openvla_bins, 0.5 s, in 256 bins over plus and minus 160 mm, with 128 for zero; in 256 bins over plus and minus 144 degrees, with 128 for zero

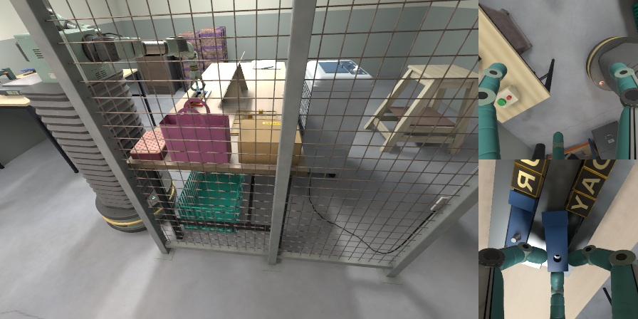R -323 -544 1565, 5 78 62, -96 -13 24, 24, tips 0 -24 132, 16 12 132, -14 7 131. L -1164 -715 1461, 4 78 63, 98 7 -16, 142, tips 0 82 147, 71 -41 147, -71 -41 147. Base. Camera 579, -5 -78 -63

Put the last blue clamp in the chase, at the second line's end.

128 129 128 128 128 128 16 128 129 127 130 127 128 128 128 128 128 128 128 128 128 128 255 128 128 128 128 128 128 128 128 128 128 128 128
